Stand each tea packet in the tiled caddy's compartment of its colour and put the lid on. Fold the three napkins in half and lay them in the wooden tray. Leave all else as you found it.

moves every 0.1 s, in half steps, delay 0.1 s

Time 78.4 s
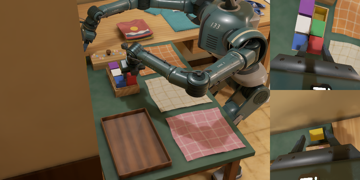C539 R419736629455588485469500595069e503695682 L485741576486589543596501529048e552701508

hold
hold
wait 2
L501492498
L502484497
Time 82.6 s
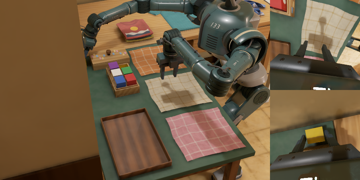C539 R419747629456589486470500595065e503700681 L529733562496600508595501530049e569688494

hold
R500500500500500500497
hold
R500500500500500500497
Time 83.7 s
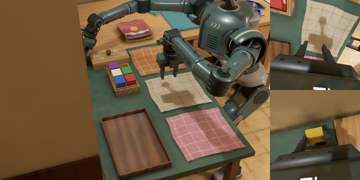C539 R419747629456589486470500595054e503700681 L529733562496600508595501530049e569688494

R500482500
R503468499
R503458499
R503444499
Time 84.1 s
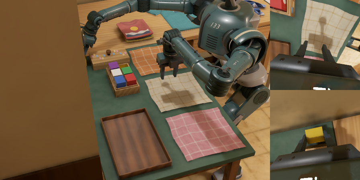C539 R419742629456589486470500595054e503698682 L529733562496600508595501530049e569688494

R506434499
R514428497
R526430492
R547452485
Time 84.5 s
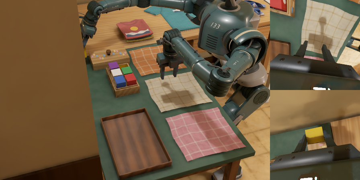C539 R422726628456589486470500595054e504690683 L529733562496600508595501530049e569688494

R567478476
R575494474
R576498472
R579500471
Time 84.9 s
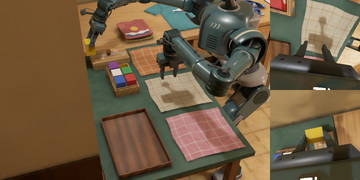C539 R438723623456589486470500595054e506688690 L529733562496600508595501530049e569688494

R578502473
R578502473
R578500473
R579500471498502499500
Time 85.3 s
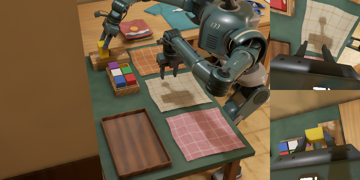C539 R453723618456589486470500595054e506688693 L529733562496600508595501530049e569688494

R577500470
R576500472
R573504473
R557518476
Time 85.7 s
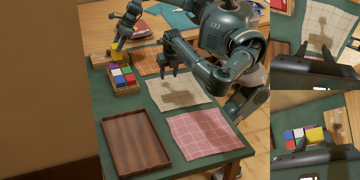C539 R472723611456589486471501596054e506687691 L529733562496600508595501530049e569688494

R538532481
R517538487
R504536490
R499528494
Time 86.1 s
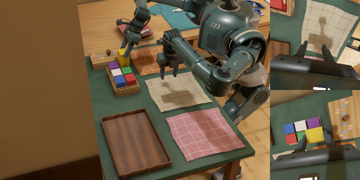C539 R477730608456589486471501596054e505689690 L529733562496600508595501530049e569688494

R497518498
R498508499
R500502500
hold
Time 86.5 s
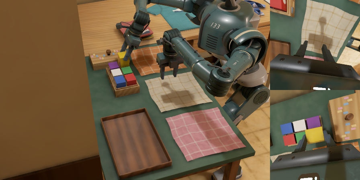C539 R477733607456589486471501596054e505691689 L529733562496600508595501530049e569688494

hold
R500500500
R500504500
R500508500
R500510500
R500512500
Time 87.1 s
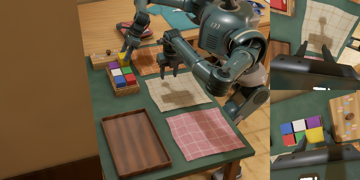C539 R477734607456589486471501596054e505691689 L529733562496600508595501530049e569688494

R500512500
R500510500
R500510500
R502512501
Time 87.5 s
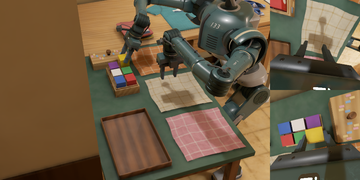C539 R477737607456589486471501596054e505692689 L529733562496600508595501530049e569688494

R502512501
R500510500
R500510500
R500510500
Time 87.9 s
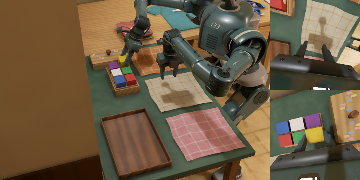C539 R477740607456589486471501596054e505694689 L529733562496600508595501530049e569688494

R500508500
R500504500
hold
hold
R500500500500500500510
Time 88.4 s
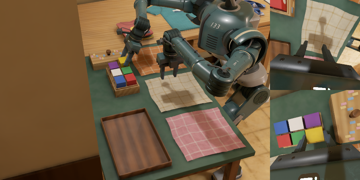C539 R477741607456589486471501596054e505694689 L529733562496600508595501530049e569688494

hold
hold
hold
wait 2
R500492500
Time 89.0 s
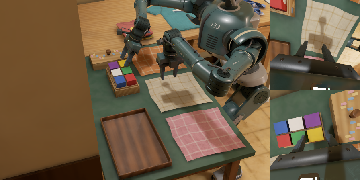C539 R477741607456589486471501596064e505694689 L529733562496600508595501530049e569688494

R501482503
R500470507501500498500
R497464512502500497497
R485472528504500490500
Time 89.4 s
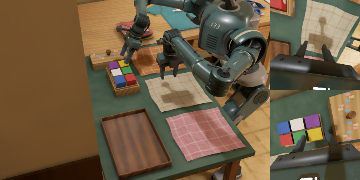C539 R477736608457589486471501596064e505692690 L529733562496600508595501530049e569688494

R470488545506500483497
R459502559508500476500
R455510566508502472497
R453516568508502472500
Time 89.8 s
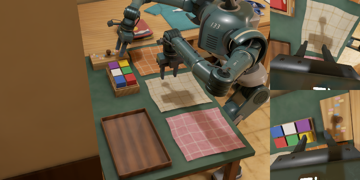C539 R469734620473596491471501596055e507691696 L529733562496600508595501530049e569688494

R455516566510500473497
R459514559509500475500
R466512552508500479497
R471510543506500483500
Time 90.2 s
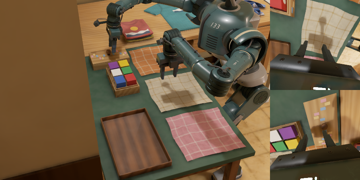C539 R460737634492600497471501596049e507693696 L529733562496600508595501530049e569688494

R477506533506500487500
R485504521504500490500
R489504514503500495500
hold
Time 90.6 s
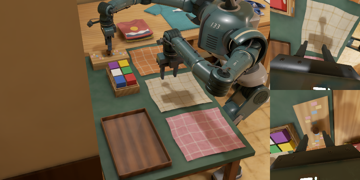C539 R456738639500600500471500596049e506693694 L529733562496600508595501530049e569688494

hold
R500500500500500500500
hold
hold
R500504500
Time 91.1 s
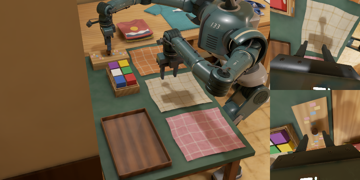C539 R456739639500600500471500596049e506693694 L529733562496600508595501530049e569688494

R500510500
R500518500
R500524500
R500530500e502502504
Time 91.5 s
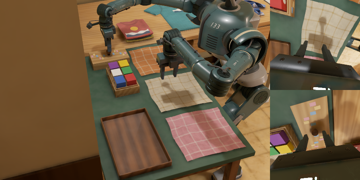C539 R456742639500600500471500596049e506695694 L529733562496600508595501530049e569688494

R499532502e502506504 Le504492498
R499526502
R500524500
R500518500
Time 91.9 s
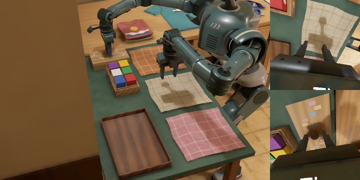C539 R455748639500600500471500596049e506696694 L529732562496600508595501530049e569687494

R500510500
hold
hold
R500500500500500500493
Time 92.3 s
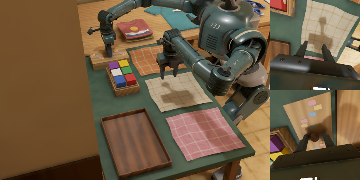C539 R455750639500600500471500596049e506697694 L529733562496600508595501530049e569687494

hold
R500500500500500500493
hold
R500500500500500500493
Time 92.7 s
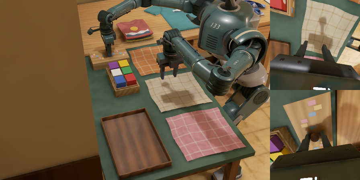C539 R455750639500600500471500596037e506697694 L529733562496600508595501530049e569687494

hold
R500500500500500500493
hold
R500500500500500500493
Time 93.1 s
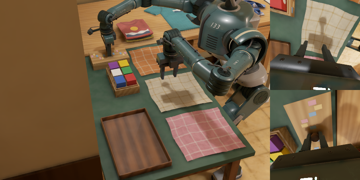C539 R455750639500600500471500596025e506697694 L529733562496600508595501530049e569687494

hold
R500500500500500500493
R500500500500500500504
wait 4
R500492500
R500484500
R500470500497502501500
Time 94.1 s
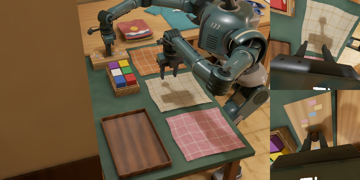C539 R455749639500600500471500596025e506696694 L529733562496600508595501530049e569687494

R500458500497504501500
R500446500500506500500
R501436498500506500500
R501430494500510500500
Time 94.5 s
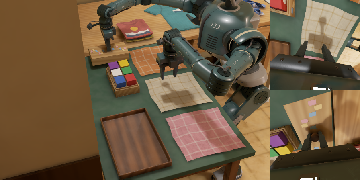C539 R456739639500600499474501597025e507692694 L529733562496600508595501530049e569687494

R504430490500514500500
R507450481500520500500
R510472473500526500500
R512488470500530500500
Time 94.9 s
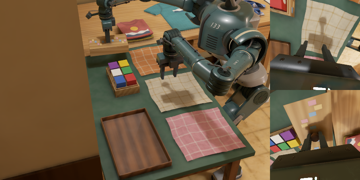C539 R457726636500600499487501599025e506687691 L529733562496600508595501530049e569687494

R513494468500530500500
R514498469500528500500
R513498471500528500500
R513500468500530500500
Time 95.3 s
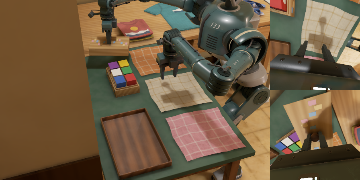C539 R459725630500600499507501600025e505686688 L529733562496600508595501530049e569687494

R513500468500530500500
R513500468500528500500
R513500468498528499500
R513500468498528499500
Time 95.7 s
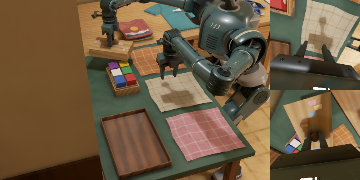C539 R462725623500600499529501596025e504686684 L529733562496600508595501530049e569687494

R514500469500528500500
R513498471500530500500
R513498468500530500500e500488481
R513500468500528500500
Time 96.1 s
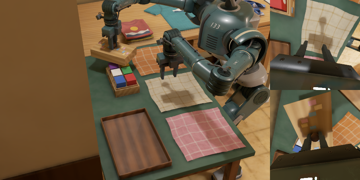C539 R465725616500600499552501585025e503685678 L529733562496600508595501530049e569687494

R513500468500528500500
R512500470500530500500
R512500470500530500500
R512498470500528500500
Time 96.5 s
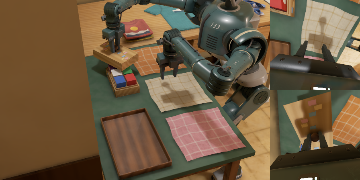C539 R468726609500600499568501573025e503684675 L529733562496600508595501530049e569687494

R514498469500528500500
R514500469500530500500
R513500468500528500500
R513500468500528500500
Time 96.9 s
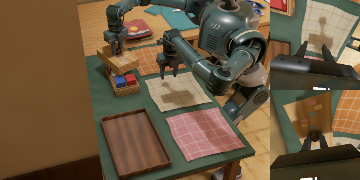C539 R471726603500600499583501556025e503684669 L529733562496600508595501530049e569687494

R513500468500528500500
R512500472498526499500
R511502474497522501500
R511506474499516502500
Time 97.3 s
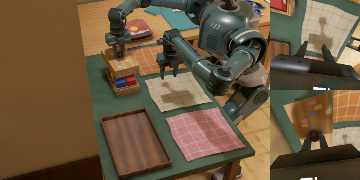C539 R474726595500600498593500536025e503683663 L529733562496600508595501530049e569687494

R508512476500510500500
R506512483500506500500
R504510490
R500504496500500500500
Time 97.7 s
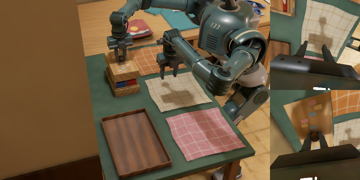C539 R475728591500600498596501529025e503684660 L529733562496600508595501530049e569687494

hold
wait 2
R500500500
R500502500
R500506500
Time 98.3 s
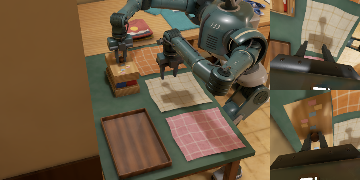C539 R475729590500600498596501529025e503684660 L529733562496600508595501530049e569687494

R501508498
R501510498503500499500
R502512501
R502512501
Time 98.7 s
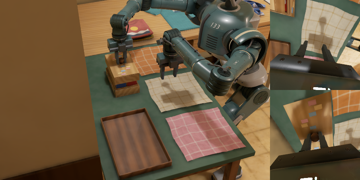C539 R475731590500600500596500529025e503685659 L529733562496600508595501530049e569687494

R500510500
R500510500
R500510500
R500510500
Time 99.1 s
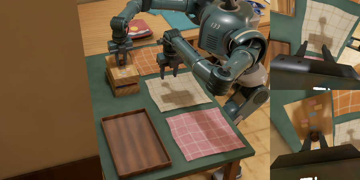C539 R475733590500600500596500529025e503686659 L529733562496600508595501530049e569687494

R500510500
R500510500
R500510500
R500510500
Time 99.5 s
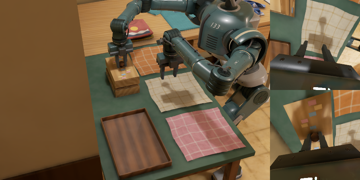C539 R475736590500600500596500529025e503688660 L529733562496600508595501530049e569687494

R500510500
R502510501
R502512501
R500512500
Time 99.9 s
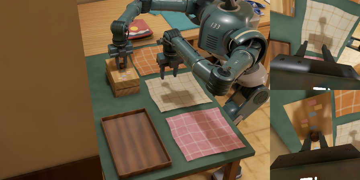C539 R475738590500600499596500529025e502689660 L529733562496600508595501530049e569687494

R500508500
R500508500
R502508501
hold
R502508501
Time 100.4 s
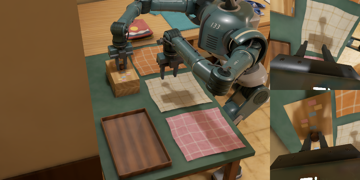C539 R475739590500600499596500529025e502689660 L529733562496600508595501530049e569687494

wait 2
R502504501500500500519
R502502501
R500500500
hold
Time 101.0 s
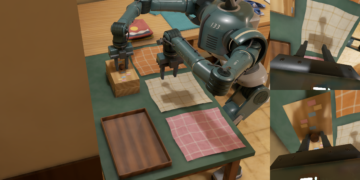C539 R475740590500600499596500529044e502690660 L529733562496600508595501530049e569687494

hold
hold
R500490500 L500502504
R500480500 L500504512
R500468500 L500508519
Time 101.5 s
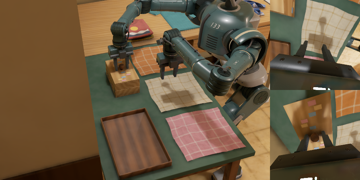C539 R475738590500600499596500529044e502688660 L529733562496600508595501530049e568687494

R502460504 L500510523
R510460522 L497512531498500499500
R518468544 L497514538
R526484565 L498516546498500499500
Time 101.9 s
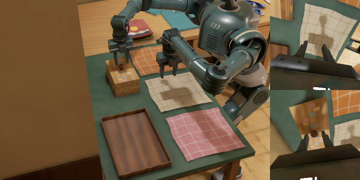C539 R476731592500600499596500529044e503685662 L529735567497600507595501530049e564688497

R530498577 L497518547498500499497
R532504581 L497518547497500501497
R532506581 L497518547
R534506582 L497518547498500499500
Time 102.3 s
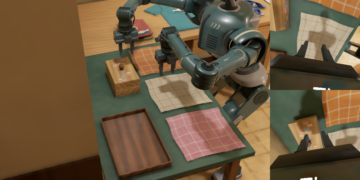C539 R483729608499600499596501529044e504685679 L528739577497600505595501530046e556688504

R534508582 L498518548
R535510580 L498518548498500499500
R534514578e533508577 L497518547
R535520576e538506575 L497518547497500501500
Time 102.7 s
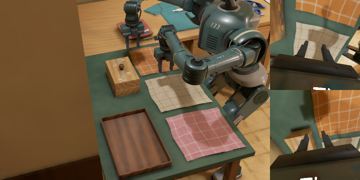C539 R491731628499600499596501529044e511688702 L528743589498600504595501530046e547690516

R538524575 L496518549
R539528574 L497518547498502499500
R538534571 L498518546498502499497e478500547
R540536569 L497518547498500499500
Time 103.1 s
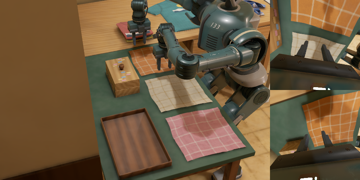C539 R498736642499600499596501529044e518690714 L527747598498600502595501530046e542691524

R540536569 L497518547
R540538569 L497522547498500499500
R537538565 L499524544
R531544552 L498526537
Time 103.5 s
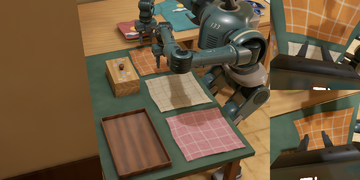C539 R508746659499600499596501529044e536696731 L526752610499600500596501530043e537693537

R522548537 L498528527
R512546519 L498526518
R503540507500498500500 L500520514
R500528500 L499514509
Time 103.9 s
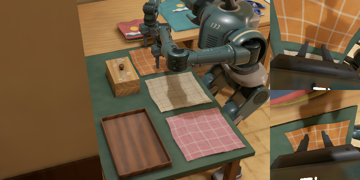C539 R512756666499600499596501529044e542698735 L526757616499600500596501530043e536696542

R500518500 L499508506
R500508500 L501504503
hold
hold
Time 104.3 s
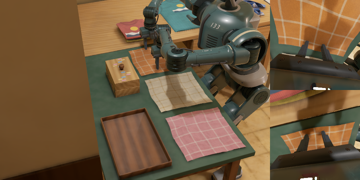C539 R512759666499600499596501530044e542699735 L526759617499600500596501530043e536697543

hold
R500502500
R500504500 L498504499
R500504500 L498506499
R500504500 L500506500
